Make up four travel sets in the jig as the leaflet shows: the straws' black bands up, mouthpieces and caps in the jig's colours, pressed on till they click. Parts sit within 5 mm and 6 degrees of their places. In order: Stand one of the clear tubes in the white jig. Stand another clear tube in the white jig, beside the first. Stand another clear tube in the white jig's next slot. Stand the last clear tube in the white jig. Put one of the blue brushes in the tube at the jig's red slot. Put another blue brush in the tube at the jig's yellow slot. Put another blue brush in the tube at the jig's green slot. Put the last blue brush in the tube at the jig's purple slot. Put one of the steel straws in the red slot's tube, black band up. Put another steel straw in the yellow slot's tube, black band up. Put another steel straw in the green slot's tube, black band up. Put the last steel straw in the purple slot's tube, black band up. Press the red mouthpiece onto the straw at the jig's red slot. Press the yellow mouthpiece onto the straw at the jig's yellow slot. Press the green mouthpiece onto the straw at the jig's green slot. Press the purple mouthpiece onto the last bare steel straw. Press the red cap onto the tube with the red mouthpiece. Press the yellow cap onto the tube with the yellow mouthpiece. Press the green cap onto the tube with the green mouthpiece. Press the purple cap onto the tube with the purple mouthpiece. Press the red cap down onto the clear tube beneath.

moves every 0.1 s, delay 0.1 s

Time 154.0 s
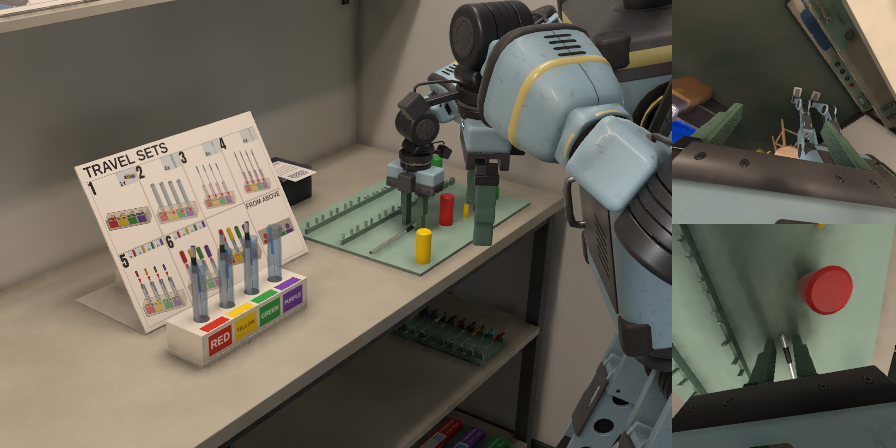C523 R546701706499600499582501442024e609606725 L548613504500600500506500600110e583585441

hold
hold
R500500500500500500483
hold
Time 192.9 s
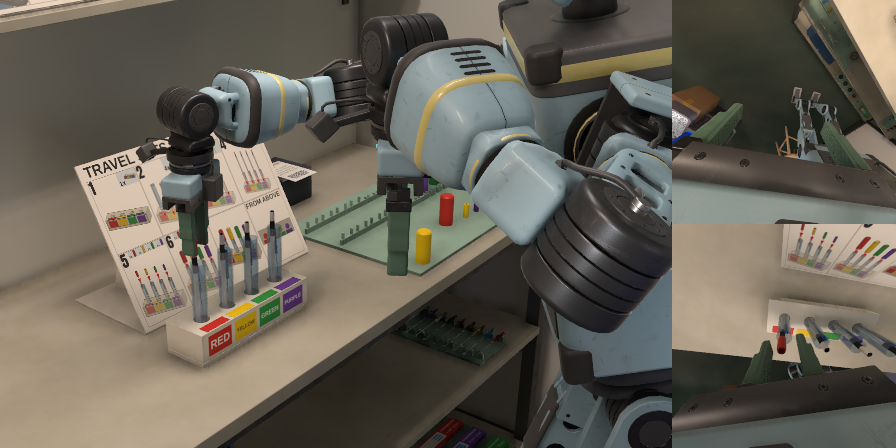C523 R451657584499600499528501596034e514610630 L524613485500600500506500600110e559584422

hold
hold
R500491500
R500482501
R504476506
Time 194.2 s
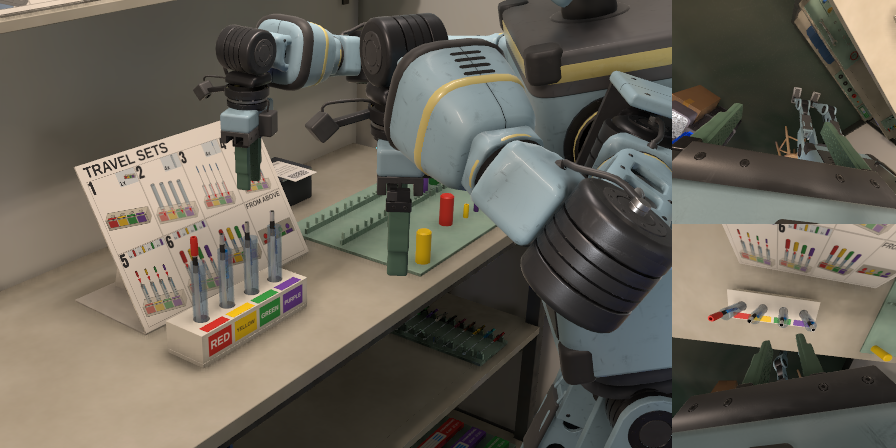C523 R475639614498600499528501596034e528602673 L524613485500600500506500600110e559585422

R539493547
R540494547
R540496546
R540497546
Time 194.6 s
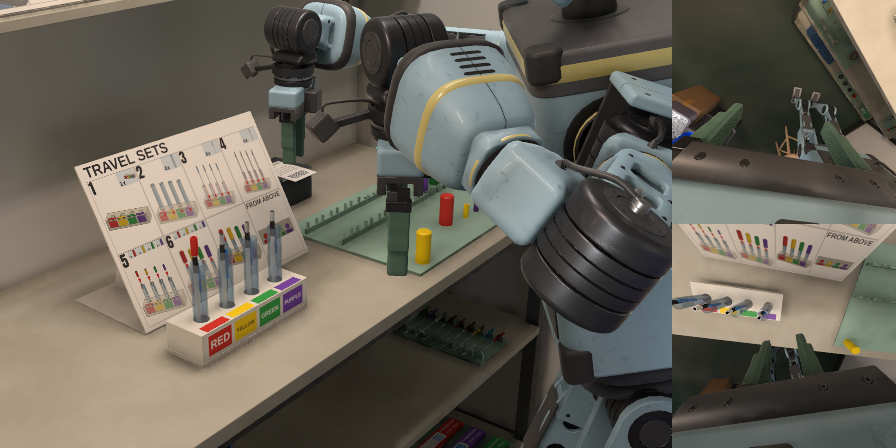C523 R493636634498600499528501596034e546601692 L524613485500600500506500600110e559584422

R540498546
R541499546
R541500545
R541502545
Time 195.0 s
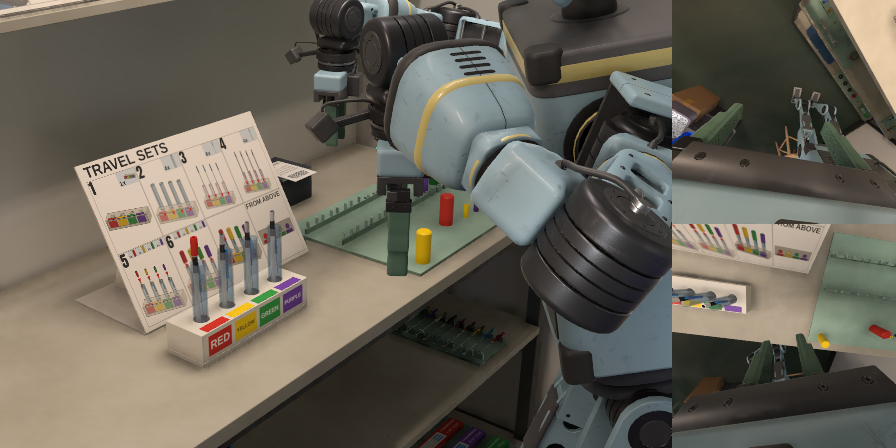C523 R511636654499600499528501596034e572598705 L524613485500600500506500600110e559584422

R541503545
R541505544
R541507544
R541509543
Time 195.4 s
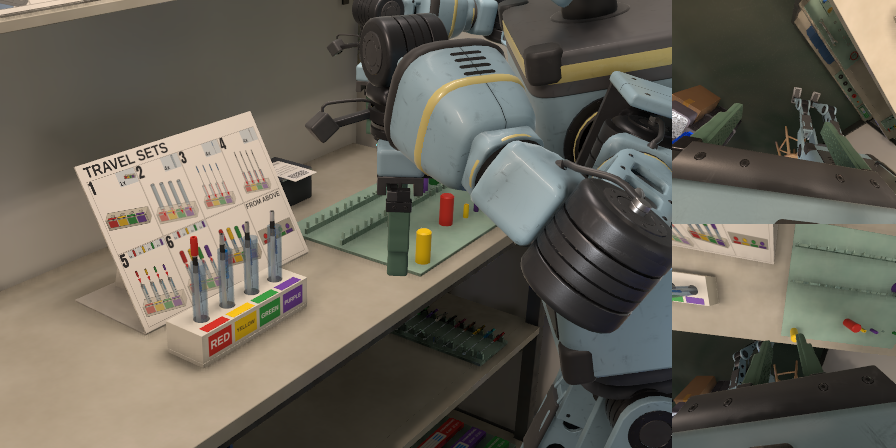C523 R529638674499600499528502596034e601590709 L524613485500600500506500600110e559584422

R541511542e558483489
R541515542
R540517541
R540520540
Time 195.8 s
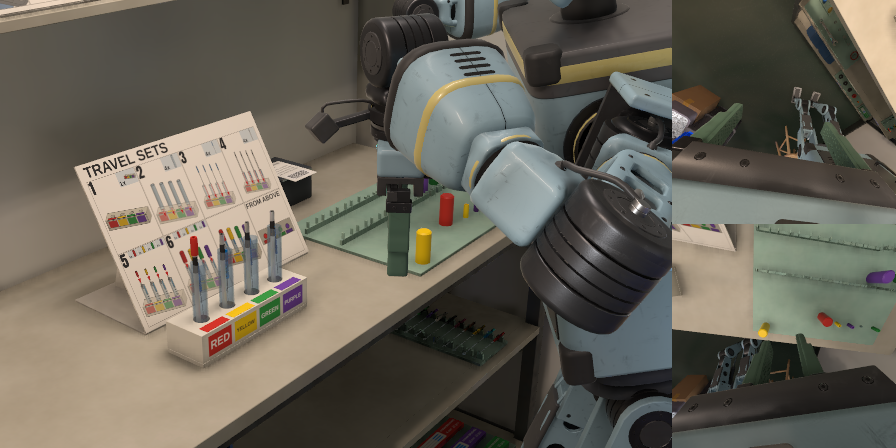C523 R547644693499600499528502596034e626583703 L524613485500600500506500600110e559585422

R539524538e532492484
R538530536e527496486
R535534534e518498490
R532540530e510501494
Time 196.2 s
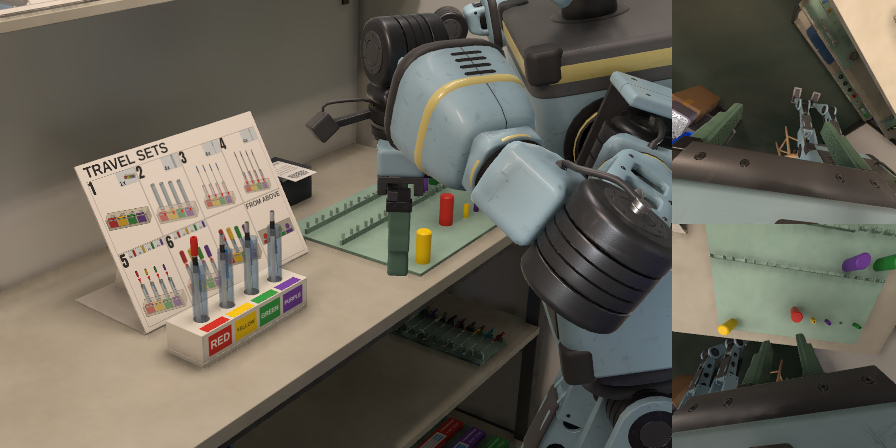C523 R563656710498600499528502596034e638580697 L524613485500600500506500600110e559584422

R528545525e504505499
R521549518e496508504
R515549513e490510507
R509539506e488509507
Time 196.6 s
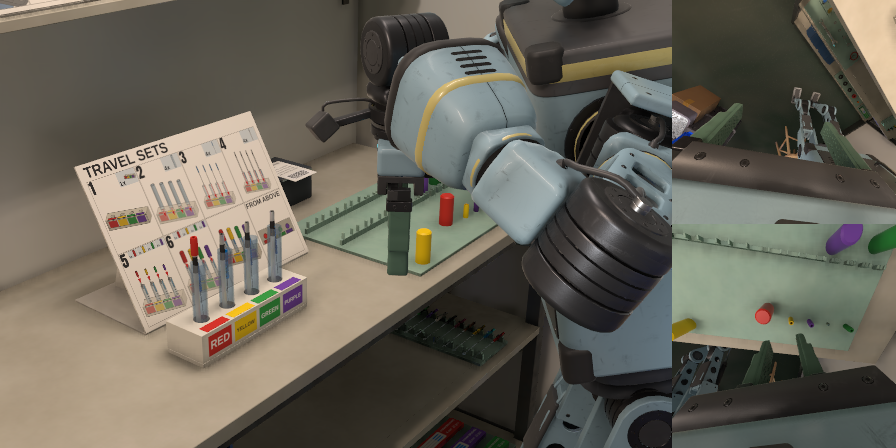C523 R574677720498600499529502596034e637583698 L524613485500600500506500600110e559584422

R503525502e491507506
R501512501
hold
hold
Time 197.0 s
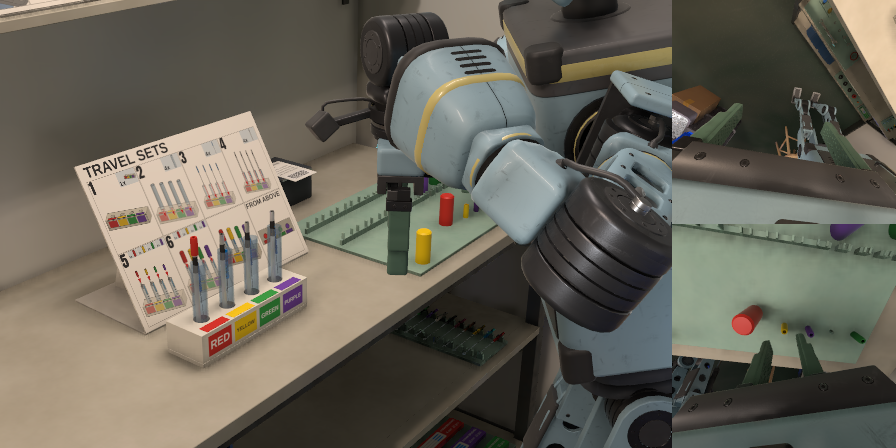C523 R576687721498600499529501596034e634585699 L524613485500600500506500600110e560584422

hold
hold
R499507500500501500494
R499515500
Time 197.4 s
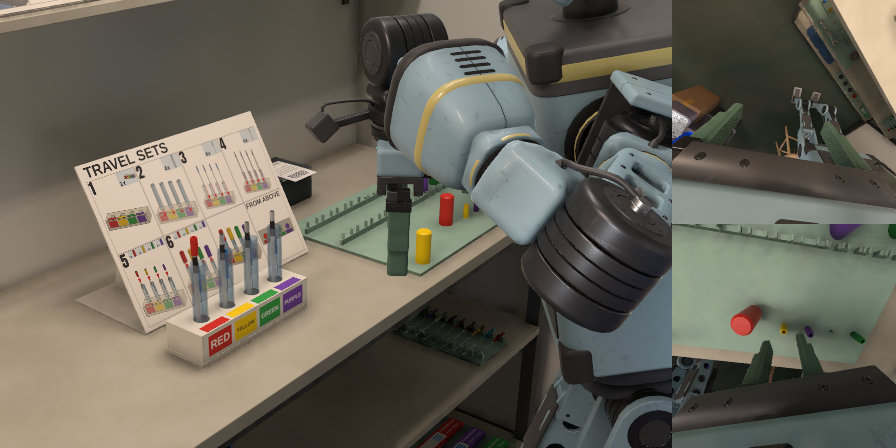C523 R576688721498600499529501596029e634585700 L524613485500600500506500600110e560584422

R499518500
R499518500
R500517500
R500515500
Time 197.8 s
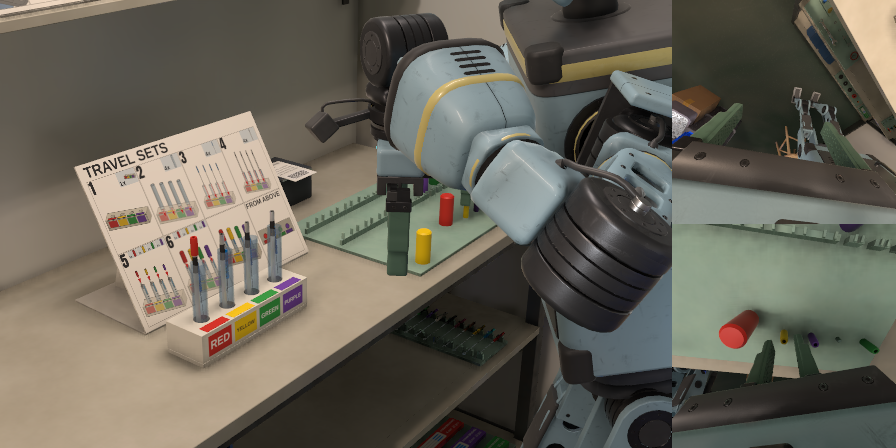C523 R575696721498600499530501596028e629588702 L524613485500600500506500600110e560584422

R500513500
R500511500
R500507500
R500502500
